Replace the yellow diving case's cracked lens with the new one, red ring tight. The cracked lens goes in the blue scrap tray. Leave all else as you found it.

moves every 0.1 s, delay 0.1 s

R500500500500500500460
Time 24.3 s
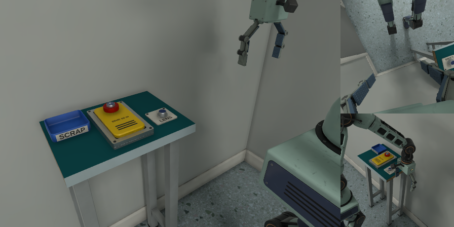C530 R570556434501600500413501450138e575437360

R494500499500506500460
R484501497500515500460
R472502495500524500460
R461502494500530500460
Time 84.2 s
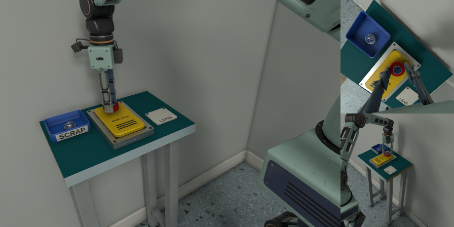C530 R453584419499600500518500598046e511477363

R500501500500541499500
R500500500500525500500
R500500500499508500510
hold
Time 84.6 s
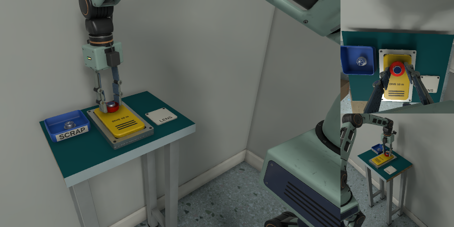C530 R453584419500600500563500578046e509479361

R500500500500500500500
hold
R500500500500497500500
R500500500500480500500
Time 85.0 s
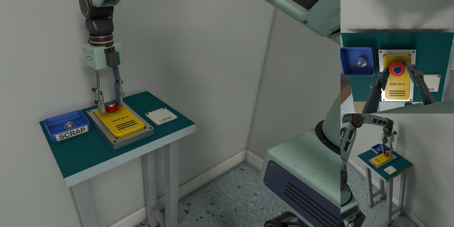C530 R453584419500600500563500578056e510479361

R500500500500462501500
R500500500500452501500
R501500500500449500500
R500500500500446500500
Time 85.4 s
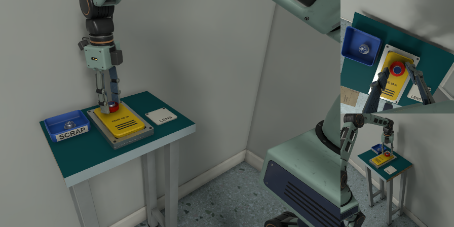C530 R453584419500600500510500599056e512477365

R500500500500446500500
R500500500500446501500
R500500500500447501500
R500500501500447500500
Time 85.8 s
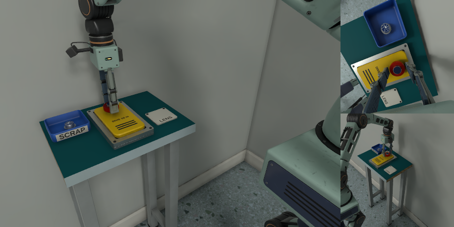C530 R453584419500600500434500575056e516475370

R500500500500447500500
R500500500499447500500
R500500500500447500500
R500500500500447500500
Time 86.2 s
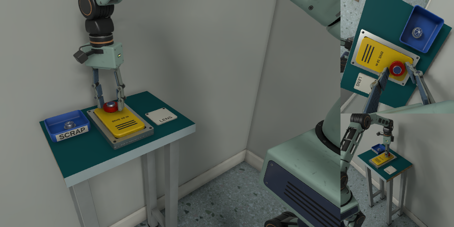C530 R453584419500600500400500504056e519475375

R500500500500447500500
R500500501499447501500
R500500500499447500500
R500500500500446500500
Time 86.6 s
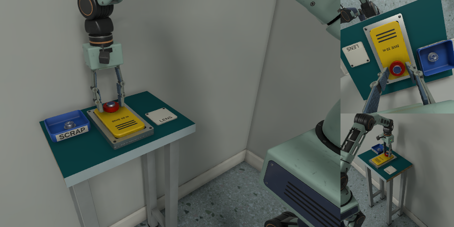C530 R453584420500600500428500431056e522476381

R500500499500447500500
R501501500500446500500
R500500500500446501500
R500500500499447501500
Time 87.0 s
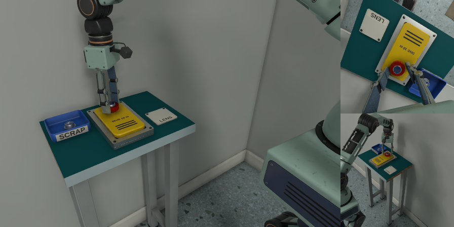C530 R453584419500600500502500400056e525476385

R500500500499447500500
R500501500500446500500
R500500500500447500500
R501500500500448500500
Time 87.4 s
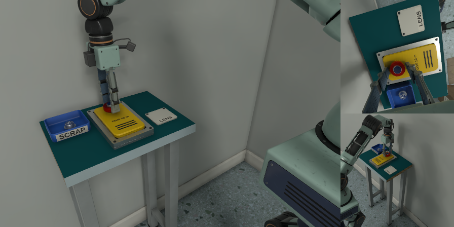C530 R453584419500600500574500432056e528478390

R500500501500447501500
R500500500500446501500
R500500500500447500500
R500500500500446500500
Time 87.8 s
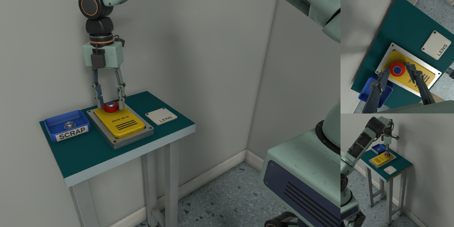C530 R453584420500600501600500506056e531481395

R499500500499447500500
R500500500499452500500
R500501500500459500500
R500500500500476501500
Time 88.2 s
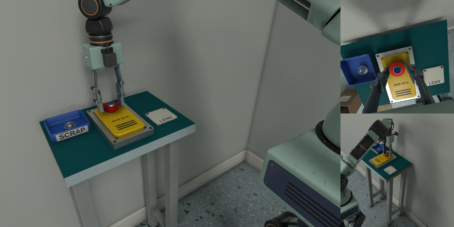C530 R453584420500600500568500573056e533484398

R500500500500492500500
R500500500500499500500
R500500500500501500485
hold
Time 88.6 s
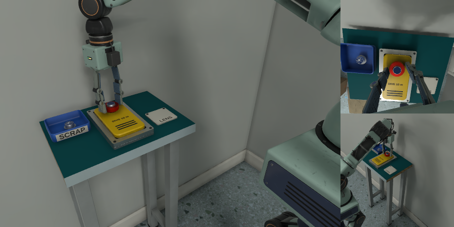C530 R453584420500600500557500582056e533484399

hold
hold
hold
R500500500500500500493
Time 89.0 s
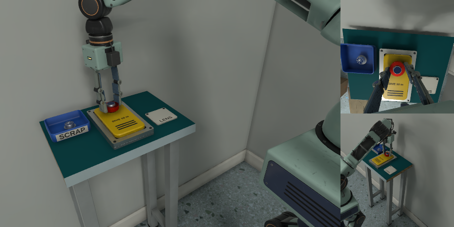C530 R453584419500600500558500582047e533484399

R500500500500500500504
hold
hold
hold
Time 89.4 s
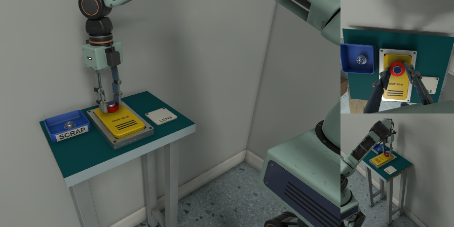C530 R453584419500600500558500582047e533484399

hold
R501500501500520500500
R501501501500540500500e498496496
R500501500500549499500
R500501500500553499500
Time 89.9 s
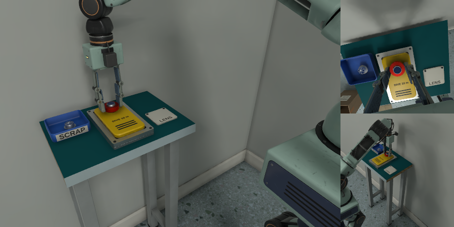C530 R453584419500600500590500544047e532482397

R500501500501553499500
R500501500501554499500
R500501500501554499500
R500500500500554499500
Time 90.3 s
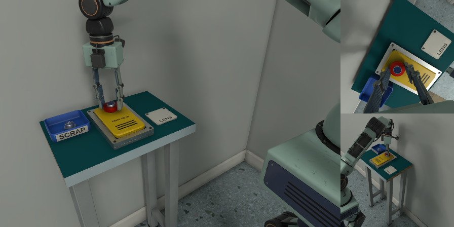C530 R453584419500600500593500464047e529479392

R500500500500553499500
R500500500500553499500
R500500500500554499500
R500500500500554499500
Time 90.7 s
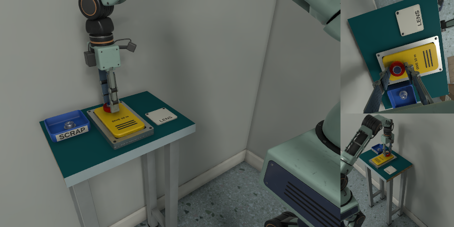C530 R453584419500600500538500407047e526477387

R500500500500553499500
R500500500500554499500
R500500500500555500500
R500500501500554500500
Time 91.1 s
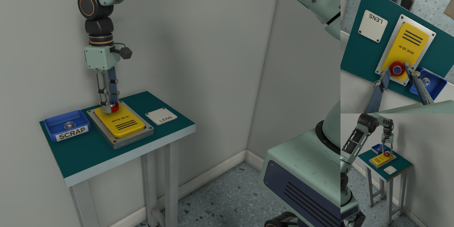C530 R453584419500600500458500409047e523475382

R500500501500554500500
R500500501500554499500
R500500501500554499500
R500500501501554499500
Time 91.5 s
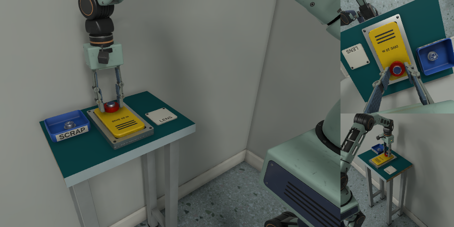C530 R453584419500600499405500469047e519475377

R500500501501554499500
R500500501501555499500
R500500501501554499500
R500500500501555499500
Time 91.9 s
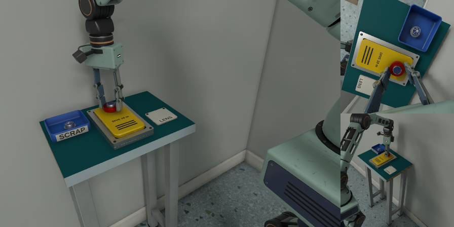C530 R453584419500600500412500548047e516476372

R500500500500555500500
R500500500500554500500
R500500500500548499500
R500500500500543499500
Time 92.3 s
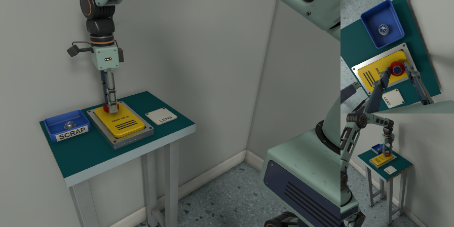C530 R453584419500600500473500596046e513476367

R500500500500536499500
R500500500500528500500
R500500500500520500500
R500500500500514500500
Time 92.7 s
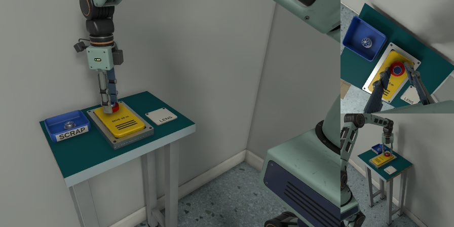C530 R453584419500600500517500599046e511477364

R500500500500510500500
R500500501500507500500
hold
hold
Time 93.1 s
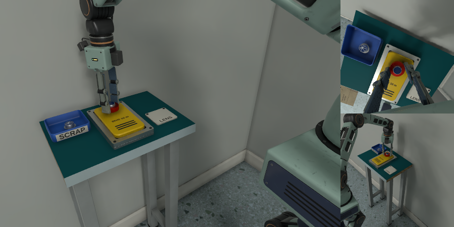C530 R453584419499600500527500596046e511478363

R500500500500504500500
R500500500500507500500
R500500500500505500500
hold
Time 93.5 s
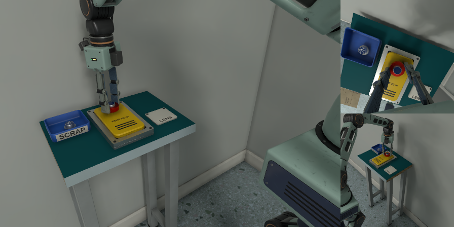C530 R453584419499600500532500595046e511478363

hold
R500500500500501500515
hold
R500500500
